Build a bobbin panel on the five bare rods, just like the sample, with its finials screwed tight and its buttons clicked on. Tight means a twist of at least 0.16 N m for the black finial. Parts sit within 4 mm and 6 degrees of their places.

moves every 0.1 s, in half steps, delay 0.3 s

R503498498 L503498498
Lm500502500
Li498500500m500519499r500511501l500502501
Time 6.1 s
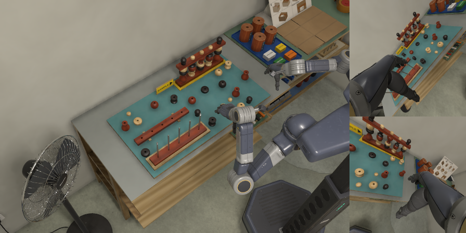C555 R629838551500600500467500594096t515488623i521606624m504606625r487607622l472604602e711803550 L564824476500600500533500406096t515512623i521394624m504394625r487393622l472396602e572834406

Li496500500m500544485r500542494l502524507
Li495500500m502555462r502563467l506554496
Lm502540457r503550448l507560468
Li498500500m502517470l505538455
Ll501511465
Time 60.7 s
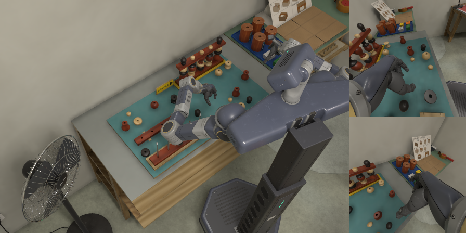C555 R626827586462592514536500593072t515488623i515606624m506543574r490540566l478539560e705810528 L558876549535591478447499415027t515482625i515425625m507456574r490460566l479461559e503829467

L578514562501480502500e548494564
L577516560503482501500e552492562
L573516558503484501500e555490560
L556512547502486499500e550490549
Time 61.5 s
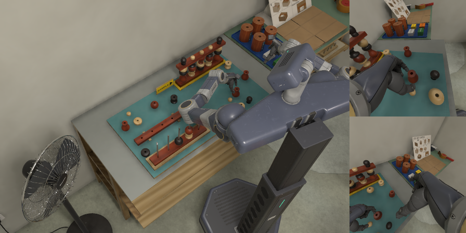C555 R627827586462591514536500593072t515488623i515606624m506543574r490540566l478539560e705809528 L591883576539591487469500405027t515482625i515425625m507456574r490460566l479461559e523826492

hold
hold
L498498497
hold
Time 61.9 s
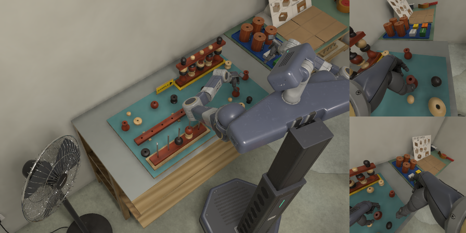C555 R626827586462591514536500593072t515488623i515606624m506543574r490540566l478539560e705810528 L593884578539591488472500404027t515482625i515425625m507456574r490460566l479461559e525825494

hold
L497496495
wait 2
L499502498
L499516498
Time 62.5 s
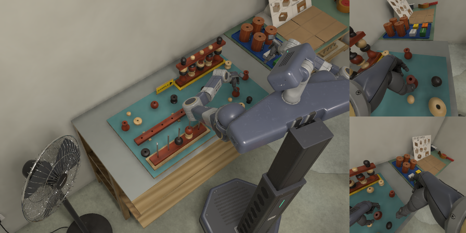C555 R626827586462591514536500593072t515488623i515606624m506543574r490540566l478539560e705810528 L593884578539591488472500404027t515482625i515425625m507456574r490460566l479461559e524825493

L500530496t500495500i500504500
L500532496t500494500i500505500
L499526498i500505500
L499516498t500495500i500505500
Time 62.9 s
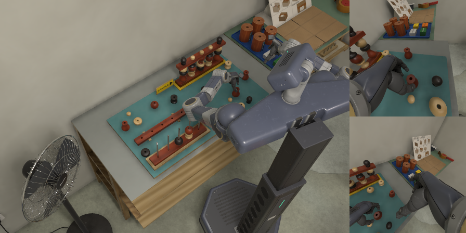C555 R626827586462591514536500593072t515488623i515606624m506543574r490540566l478539560e705810528 L593887578539591488471500404027t515482625i515425625m507456574r490460566l479461559e526827493

L501506497t500495500i500505500
Lt500495500i500505500
L498498497t500495500i500506500
Lt500495500i500506500
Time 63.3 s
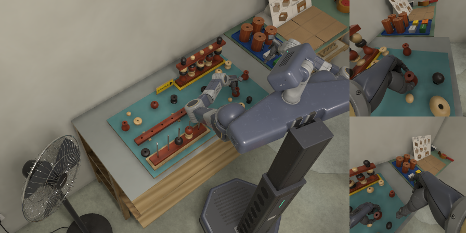C555 R626827586462591514536500593072t515488623i515606624m506543574r490540566l478539560e705810528 L593892578539591488471500404017t515475625i515431626m507456574r490460566l479461559e528829493

Lt500496499i500505499
Lt501489496i502511496m500501498r500500498l500500498
Lt502482494i503517494m500500497r500500497
Lt502481494i503518494l501500497
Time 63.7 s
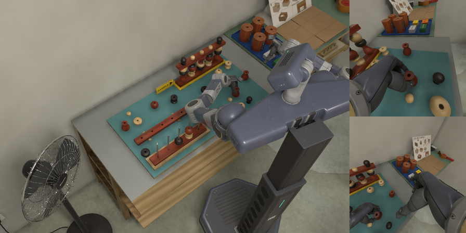C555 R626827586462591514536500593072t515488623i515606624m506543574r490540566l478539560e705810528 L593892578539591488471500404012t515472625i515435626m507456574r490460566l479461559e528829493

Li503518494m500500497r500500497
Lm500500497r500500497l501499498
Lm500500497l501500498
L501498497m500500497r500500497l500500498
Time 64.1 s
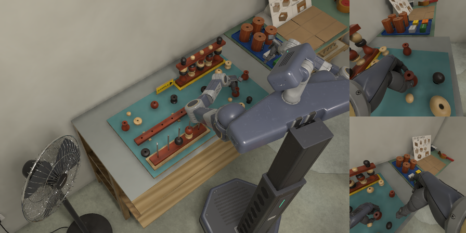C555 R626827586462591514536500593072t515488623i515606624m506543574r490540566l478539560e705810528 L593892578539591488471500404010t515471624i515436625m507456571r490460563l479461556e528829493

hold
Lm500500497r500499497l500500498
hold
Lm500500497r500499498l500499498
hold
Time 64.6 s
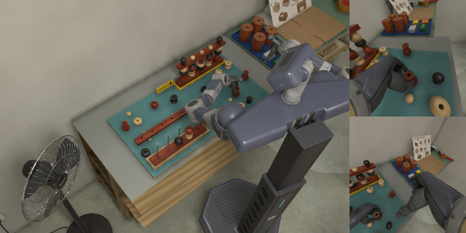C555 R626827586462591514536500593072t515488623i515606624m506543574r490540566l478539560e705810528 L593892578539591488471500404010t515471624i516436625m507456566r490460558l479460553e528829493

L496486493502502499500
L489464486502506499500m500499499r500499499l500499499
L473448470500512500500e457486485
L456440450500522500500e442486473
L445438436500528500500r499498499l500499500
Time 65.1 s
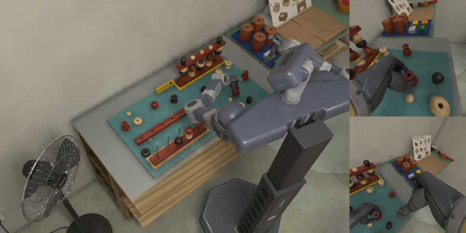C555 R627827586462591514536500593072t515488623i515606624m506543574r490540566l478539560e705810528 L592887576539591488468501405010t515471624i516436625m507455563r490459556l478459551e525828491

L441440431500532500500
L440444429500532500500
L440446429498532501500e454486461
L438446428498534501500e457482466
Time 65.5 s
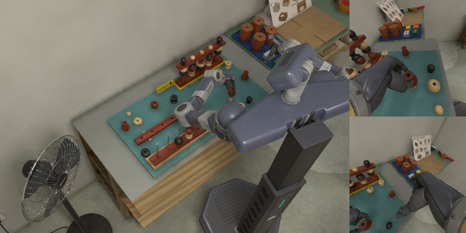C555 R626827586462591514536500593072t515488623i515606624m506543574r490540566l478539560e705810528 L581876564535592481452501412010t515471624i516436625m507455563r490457556l478458551e512826483

L438448428499534498500e461482465
L439448427499534498500e464482466
L439446427498534501500e466478469
L440446429498534501500e470478472
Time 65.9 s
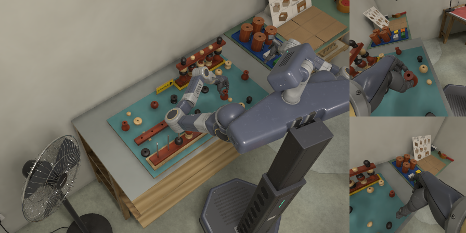C555 R626827586462591514536500593072t515488623i515606624m506543574r490540566l478539560e705810528 L567864549530592473432501426010t515471624i516436625m507455563r489457555l478458551e502823474

L439448430499532498500e473476472
L438448428499532498500e473474472
L439448427498534501500e474474474
L440452429498534501500e477474475
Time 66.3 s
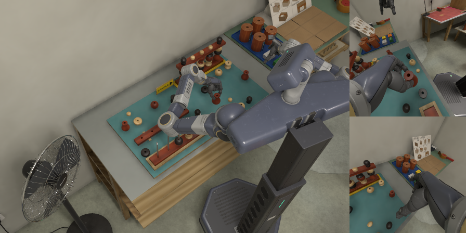C555 R626827586462591514536500593072t515488623i515606624m506543574r490540566l478539560e705809528 L552851531521592466415500447010t515471624i516436625m507455563r489457555l478458551e495819466

L441458431500532500500e480476472
L450472440500528500500e485482476
L465490456497520499500e488482484
L482504476497512499500e490484492
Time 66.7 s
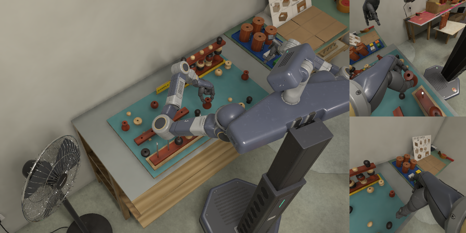C555 R626827586462591514536500593072t515488623i515606624m506543574r490540566l478539560e705809528 L540843518513592463406500467010t515471624i516436625m507455563r489457555l478458551e490814458

L494510490e493486497
L498510497t503482495e496488500
Le498494501
hold
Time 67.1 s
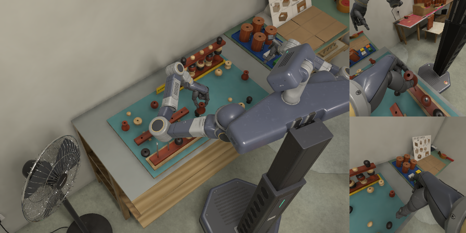C555 R626827586462591514536500593072t515488623i515606624m506543574r490540566l478539560e705810528 L535843511509592461403500476010t515471624i516436625m507455563r489457555l478458551e488811455

hold
hold
hold
L503500498
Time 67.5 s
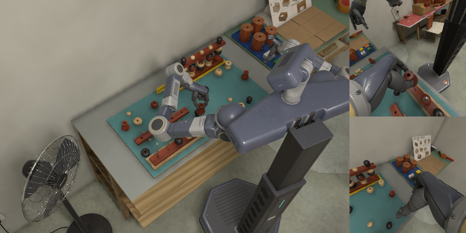C555 R626827586462591514536500593072t515488623i515606624m506543574r490540566l478539560e705810528 L535843511509591461403500476010t516470624i516436625m507455563r489457555l478458551e487810455

hold
L502500499
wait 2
L499506498505500497500
L499514498508500495500
L499518498
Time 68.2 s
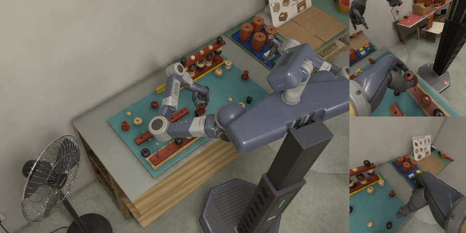C555 R626827586462591514536500593072t515488623i515606624m506543574r490540566l478539560e705810528 L535844512509591461403500476010t516470624i516436625m507455563r489457555l478458551e488810455

L499522498
L501532497
L501544497
L499562498e510522496
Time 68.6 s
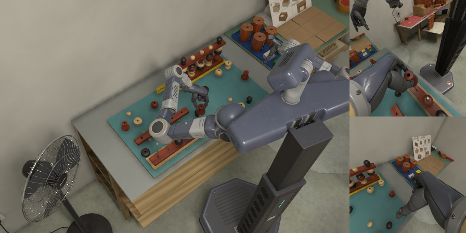C555 R626827586462591514536500593072t515488623i515606624m506543574r490540566l478539560e705810528 L535847512512593464403503476010t516470624i516436625m507455563r489457555l478458551e488813453

L499578498e512526497
L502584499e518530498
L502584499e519530500
L501580497e518528503
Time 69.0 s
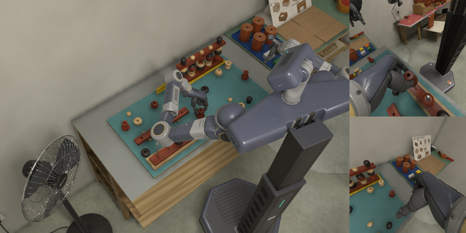C555 R626827586462591514536500593072t515488623i515606624m506543574r490540566l478539560e705810528 L535861512512592464403503476010t516470624i516436625m507455563r489457555l478458551e491819452

L501570497e517524504
L502552499e512516504
L500534500t501487496i501514495
L499518498t500495499i500505499
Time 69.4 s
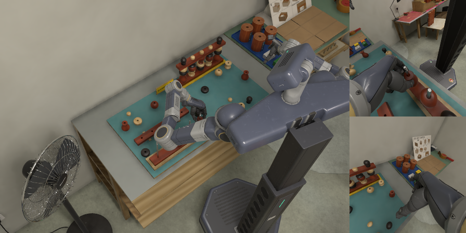C555 R626827586462591514536500593072t515488623i515606624m506543574r490540566l478539560e705810528 L535879512512592464403503477010t516470624i516436625m507455563r489457555l478458551e495825452

Lt500501500i500499500
L502502499t500502500i501498500
Lt500503500i501497500
Lt500504500i500496500
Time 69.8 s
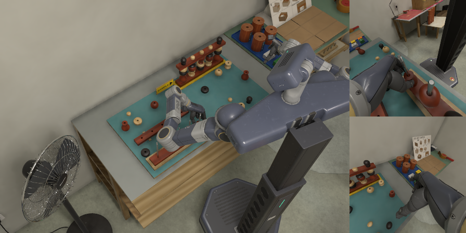C555 R626827586462591514536500593072t515488623i515606624m506543574r490540566l478539560e705810528 L535884512512593464403503477011t516471624i515436625m507455563r489457555l478458551e496827453

L499498498t500509500i500492500m500501505r500502504l501502503
Lt499507500m500501506l501503504
Li499495500m499500506r500502507l500501503
Lm499500506r500500504l501502503
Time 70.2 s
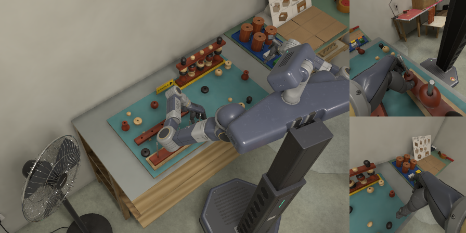C555 R626827586462591514536500593072t515488623i515606624m506543574r490540566l478539560e705810528 L535885512512593464403503477017t516475624i516431626m507455563r489457556l478458551e496827453

L498492511m500500505r500500502l501502503
L495482534m500501504r500500502l501501503
L513482551500504500500t500506500i500494500m500500502r500500502
L545492559498506501500r500500502
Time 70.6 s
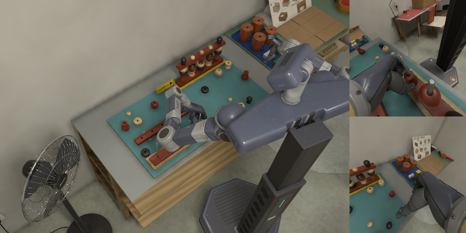C555 R626827586462591514536500593072t515488623i515606624m506543574r490540566l478539560e705810528 L535884512512593464403503477026t515481624i515425625m506456571r490459562l478461556e496826454

L571510547497508502500t500505500r500500502l500500501e527494573
L583524525497510502500l500500501e532502558
L572528509497508502500r500501501e529510538
L550522501499504503500l501499501e522510524
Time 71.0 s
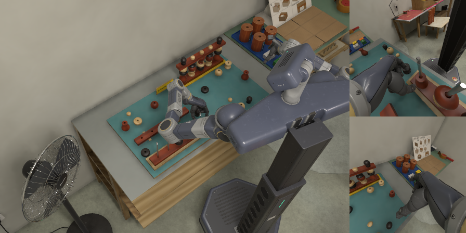C555 R626827586462592514536500593072t515488623i515606624m506543574r490540566l478539560e705809528 L540882524510592463402502480033t515486624i515420626m506456574r490459565l479461558e500824468

L528514499501502502500
L513510499
L503508498
hold
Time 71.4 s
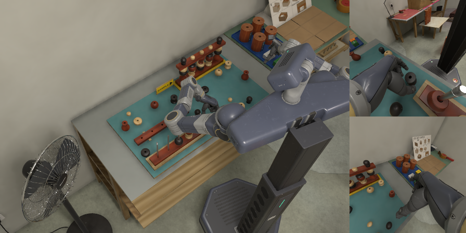C555 R626827586462591514536500593072t515488623i515606624m506543574r490540566l478539560e705809528 L554888526506591460401500485035t515488624i515419625m506456574r490460566l479461559e505826474

L501500497
hold
hold
L499504498
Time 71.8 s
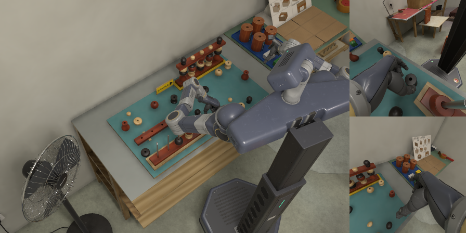C555 R626827586462591514536500593072t515488623i515606624m506543574r490540566l478539560e705810528 L555889526506592460401500485035t515488624i515419625m506456574r490460566l479461560e505826474

L499514498t500499500i500501500
L501520497t500495500i500505500
L501518497
L499514498t500495500i500505500
L499508498t500496500i500505500
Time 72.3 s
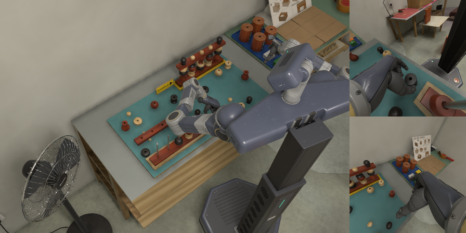C555 R626827586462591514536500593072t515488623i515606624m506543574r490540566l478539560e705810528 L555891526506592460401500485034t515487624i515420625m506456574r490460566l479461560e506827475

Lt500496500i500506500
L501500497t500496500i500506500
Lt500499500i500502500
Lt500494499i501506499m500500499r500500499l500500499
